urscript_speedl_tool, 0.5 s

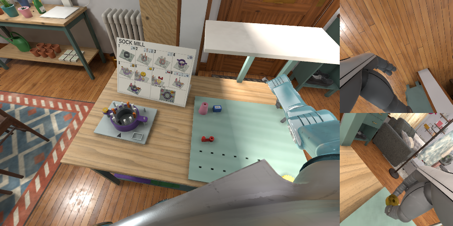R 586 593 477, 16 99 2, 98 -16 9, 10, tips 15 29 124, 16 65 125, 6 44 64. L -248 787 -492, 15 25 -96, 18 -96 -22, 96, tips 15 12 123, 21 -106 124, 4 -106 125. Base. Head -21 54. Camera 1427, 0 81 59, 100 0 0

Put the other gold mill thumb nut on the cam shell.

speedl(in_tool([-0.006, -0.165, -0.051, -0.07, 0.07, -0.31]), a=5) # right
rq_move(255) # right
set_thumb([0.000, 0.000, 0.000]) # right
set_index([0.000, 0.000, 0.000]) # right
set_middle([0.000, 0.002, -0.001]) # right
speedl(in_tool([0.000, 0.000, 0.000, 0.00, 0.00, 0.00]), a=5) # left
rq_move(0) # left
set_thumb([0.000, 0.000, 0.000]) # left
set_index([0.000, 0.000, 0.000]) # left
set_middle([0.000, 0.000, 0.000]) # left
set_base([0.000, 0.000, 0.000])
set_head([0.00, 0.00])
